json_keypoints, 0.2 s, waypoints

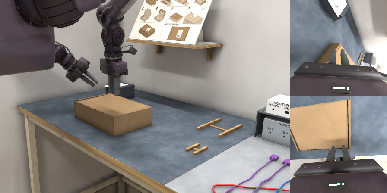R 418 -37 963, 7 6 -100, -11 -99 -7, 21. L 532 219 939, 67 -34 -66, 36 -63 69, 13. Base. Camera -328 -829 1239, 73 63 -26, 65 -76 2
{"right": {"points": [409.5, -44.3, 1082.8, 420.7, -16.1, 964.9, 415.9, -57.0, 961.9]}, "left": {"points": [452.5, 260.4, 1018.0, 538.5, 208.6, 950.2, 526.5, 229.6, 927.1]}, "base": [0.0, 0.0, 0.000]}

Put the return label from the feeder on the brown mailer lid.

{"right": {"points": [423.2, -52.1, 1082.9, 434.4, -22.7, 965.0, 429.4, -66.6, 961.9]}, "left": {"points": [462.4, 273.7, 1006.1, 562.8, 229.6, 953.8, 547.6, 247.8, 923.5]}, "base": [-0.1, 0.6, 0.000]}
